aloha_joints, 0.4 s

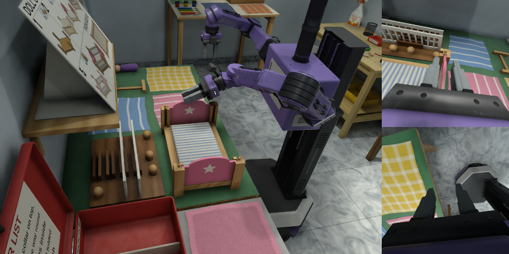R joints 115 92 90 127 -19 -143 -1, 350 -370 122, 0 0 -100, -100 -9 0, 43. L joints 137 33 59 130 24 90 84, 529 98 170, 91 7 -41, 8 -100 0, 26. Torso joints 543. Base. Camera 662 1028 793, -13 -76 -63, -99 13 5
[2.394, 0.581, 1.023, 2.267, 0.420, 1.565, 1.458, 0.28, 2.012, 1.611, 1.569, 2.220, -0.324, -2.500, -0.016, 0.46, 0.543, 0.000, 0.000, 0.000]

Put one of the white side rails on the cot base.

[2.449, 0.552, 1.038, 2.195, 0.524, 1.674, 1.410, 0.28, 2.012, 1.611, 1.569, 2.219, -0.325, -2.500, -0.016, 0.46, 0.543, 0.000, 0.000, 0.000]
